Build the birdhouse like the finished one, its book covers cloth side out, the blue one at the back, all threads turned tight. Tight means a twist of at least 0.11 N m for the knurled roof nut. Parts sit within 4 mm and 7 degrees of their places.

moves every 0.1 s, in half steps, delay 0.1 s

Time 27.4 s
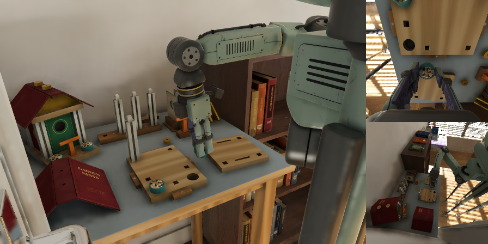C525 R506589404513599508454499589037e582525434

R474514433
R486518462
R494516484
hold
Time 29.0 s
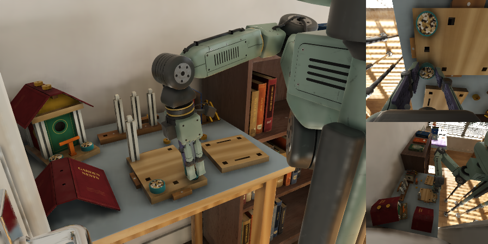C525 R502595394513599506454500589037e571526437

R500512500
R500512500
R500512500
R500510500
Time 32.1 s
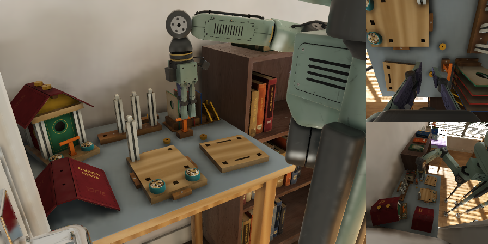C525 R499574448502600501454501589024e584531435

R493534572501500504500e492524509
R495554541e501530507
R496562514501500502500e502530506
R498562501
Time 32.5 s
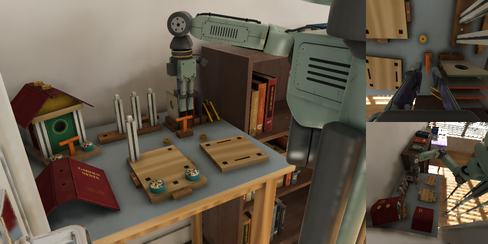C525 R498581461500600500454500589024e584536437

R499556498
R499542498
R499528498
R500512500
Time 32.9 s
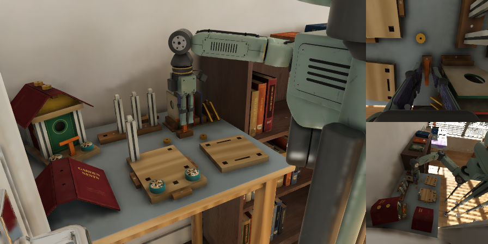C525 R497591461500600500454500589024e584541438

hold
hold
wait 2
R500500500500500500476
hold
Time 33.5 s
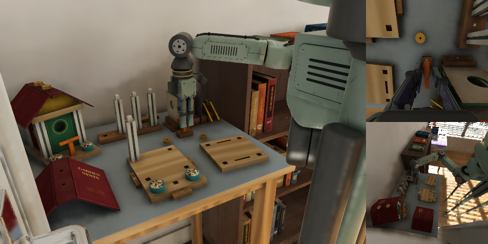C525 R497593461499600500454500589024e585542438

hold
hold
hold
hold
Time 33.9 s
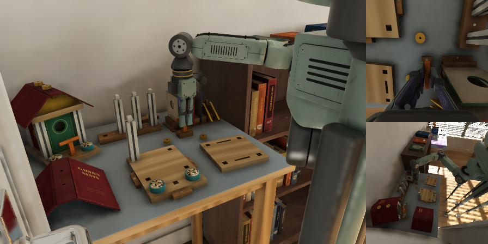C525 R497593461499600500454500589012e585542438

hold
hold
R500490500
R500472500
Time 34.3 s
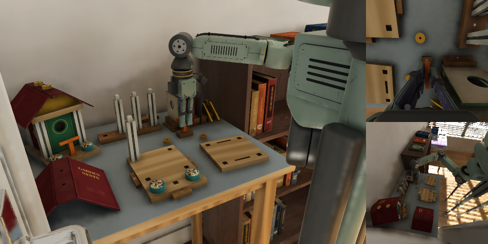C525 R497592461499600500454500589011e585542438

R498450491e496468495
R499428477e496456493
R498428449e501460492
R494452413e503470492
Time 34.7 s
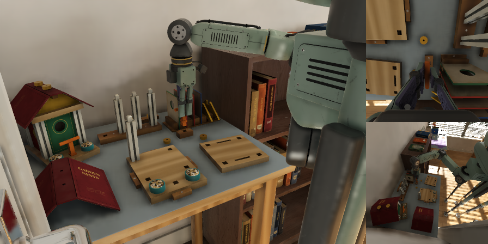C525 R497579455499600500454499589011e584534436

R491480389e505480493
R492494380e500482494
R493498375e495482497
R492498377e486482499
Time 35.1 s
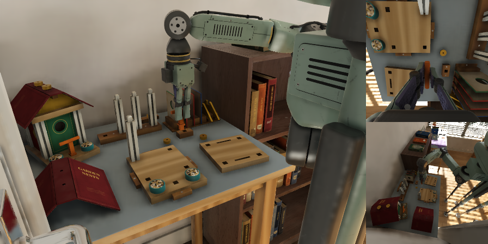C525 R495576431500600501454499589011e585529435

R491500376e474482501
R491500376e467478502
R491504376e456474501
R491512376e449472502
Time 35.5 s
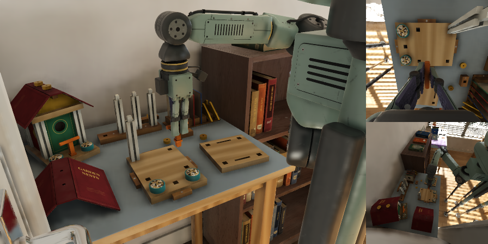C525 R494576405500600501454499589011e578524435

R493528403497500500500e453484503
R496548437e464502507
R497552469e478514508
R500540487e491512505
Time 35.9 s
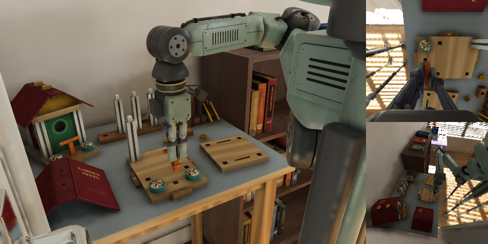C525 R493584390500600500454500589011e570523436

R499522496
hold
R500502500
hold
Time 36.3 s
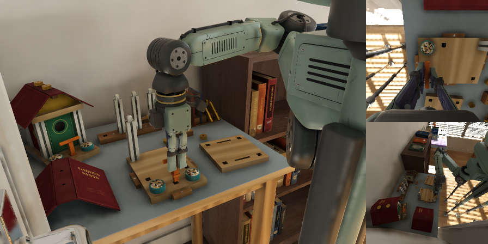C525 R493587389500600500454500589011e570524436

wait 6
R498502501
R498506501
R497510500
R499512498
R500512500
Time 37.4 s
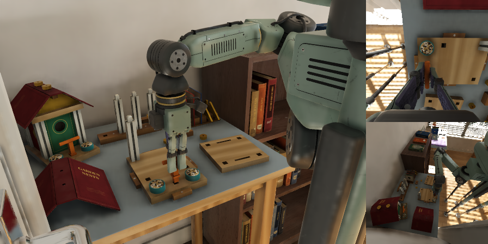C525 R492589389500600500454500589011e569524437

R501512502
R500512500
R500512500
R500512500
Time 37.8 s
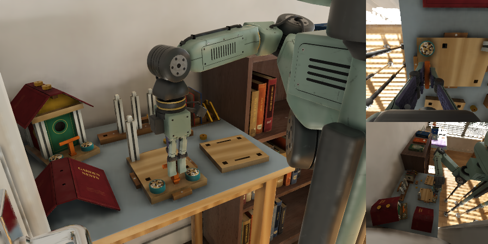C525 R492591389500600500454500589011e569526437

R500510500
R500508500
hold
hold
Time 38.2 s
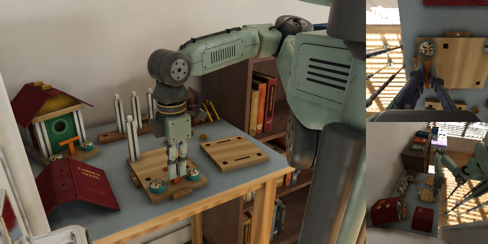C525 R492593389500600500454500589011e569526437

R500504500499500498531
R500502500
hold
R500492500
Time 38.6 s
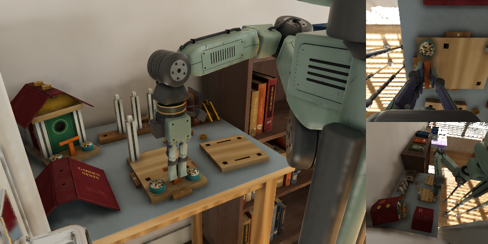C525 R492593389500600500454500589017e569527438

R500470500
R498446507
R490432532e515476490
R482430562
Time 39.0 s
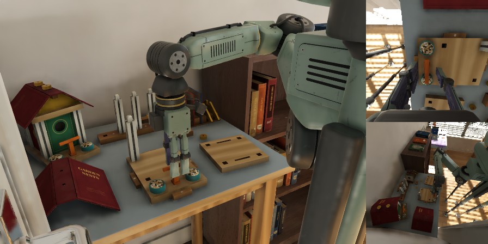C525 R492587390500600500454500589042e569525437

R476442589
R472458606e507504499
R470468613e500502500
R470466615e491502502
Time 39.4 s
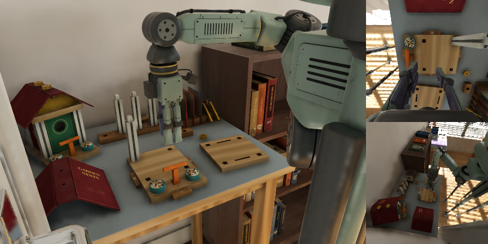C525 R487574410500600499454501589042e573523436

R470466613503500500500e483502504
R469466614e474498504
R467468615e467496502
R467466615e460496503
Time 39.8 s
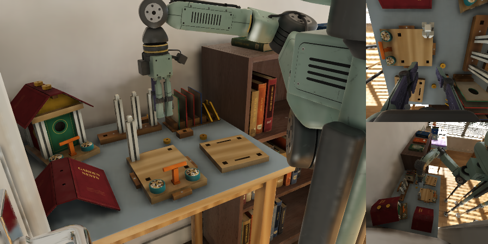C525 R480566434500600499454501589042e567523437

R469468614e452496502
R469468614e443494501
R468476617e436496499
R469486614e431500499
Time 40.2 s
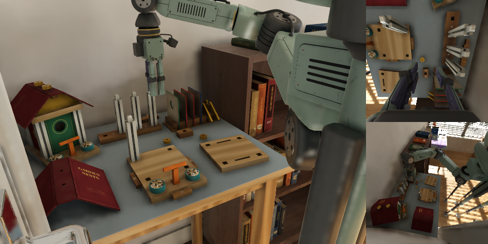C525 R475560455500600499454501589042e559523437

R474512596e440510501
R481536569
R489554536
R495562512
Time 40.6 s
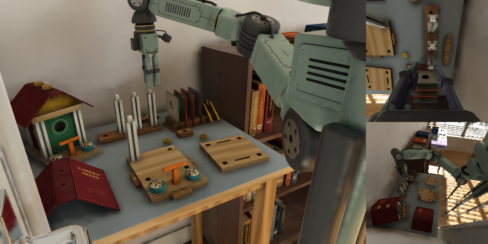C525 R469563476500600499454501589042e547527438

R500562503
R500550500e512522508
R497538500e504510505
R499526498
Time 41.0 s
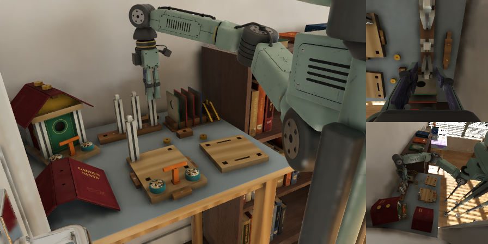C525 R469574476500600500454500589042e549532439

R500512500
hold
hold
hold
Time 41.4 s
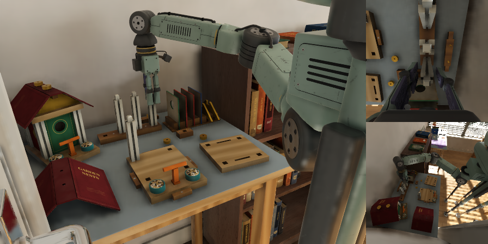C525 R469577476500600500454500589042e550532440

hold
R500500500500502500460
R500500500500504500460
R500500500500504500460
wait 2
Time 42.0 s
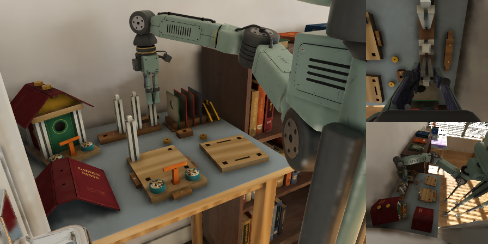C525 R469577476500600500456500590024e550532440

hold
hold
R500498500
R500482500
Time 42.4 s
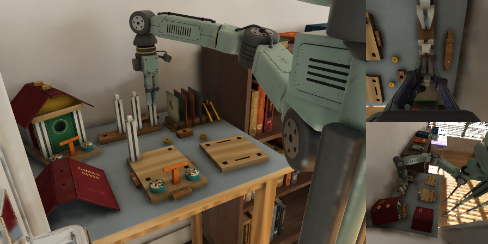C525 R469577476500600500456500590023e550532440

R502462499
R505440485
R513430466
R526448433500498500500e542466493
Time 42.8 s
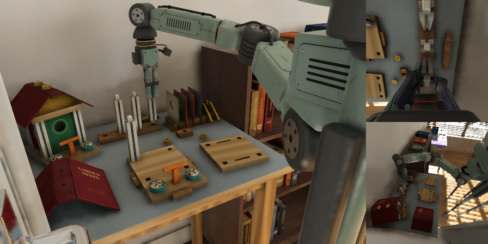C525 R469568474500600500456500590023e550528438

R539480404499498498500e567478495
R544502388e575490496
R544512388e567498495
R543516387497498500500e561500495
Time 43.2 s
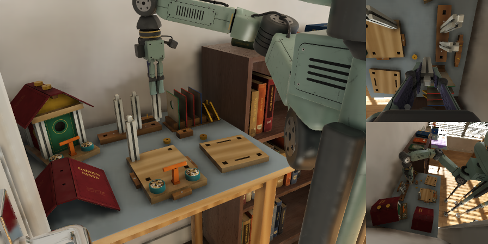C525 R476563457500600501455499589023e561524437

R541516391e553500494
R535522409e540502495
R526528435
R513528466
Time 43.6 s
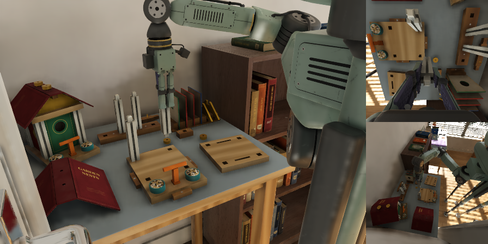C525 R485567435500600501454499589023e573524436

R504524486
R500514494
hold
hold
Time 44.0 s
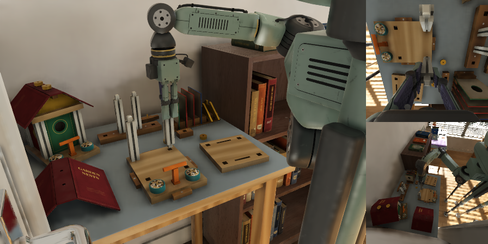C525 R486572430500600500454500589023e575526436

hold
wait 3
R500502500
R500506500
R498510501500498500500
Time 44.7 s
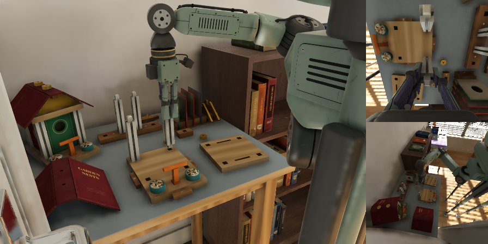C525 R486572430500600500454500589023e575526436

R498512501
R500512500
R500512500
R501512502
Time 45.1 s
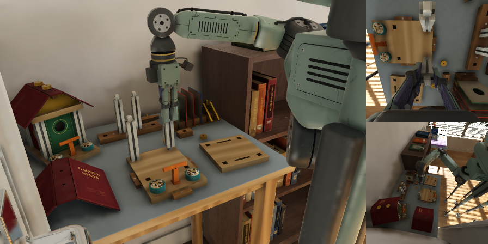C525 R486574431500600500453500588023e575528437

R500510500
R500510500
R500510500
R500508500
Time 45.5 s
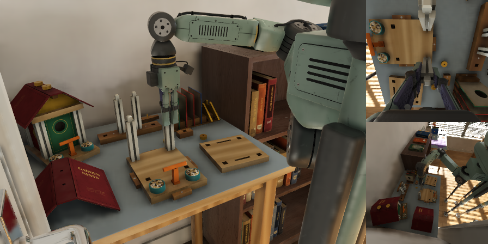C525 R486577431500600500453500589023e575529437

hold
hold
R500504500500500500519
R500502500
hold
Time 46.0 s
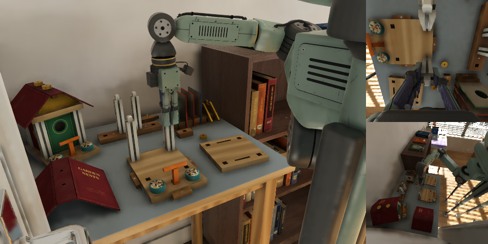C525 R486577431500600500453500589026e575529437

R500494500
R500480500e499484496
R500462500e499476493
R500442500e495470491
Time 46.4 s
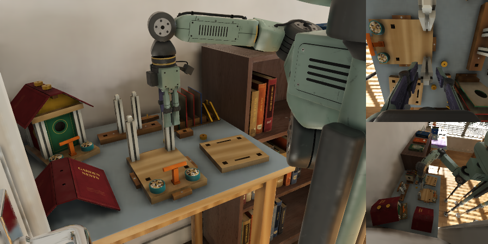C525 R486574431500600500453500589042e575527437

R498430504e489468491
R483428523e475468492
R464436544e455474497
R445458568e439486502
